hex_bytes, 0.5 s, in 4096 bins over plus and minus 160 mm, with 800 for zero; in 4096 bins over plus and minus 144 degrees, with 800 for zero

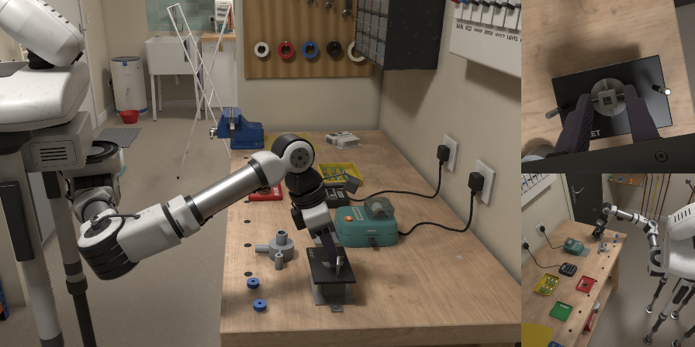R 136 504 809, 36 93 1, 4 0 -100, 32. Base. Camera 597, 0 38 92, 100 1 0

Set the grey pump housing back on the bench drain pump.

7E97D363F7FF80080394C800800800
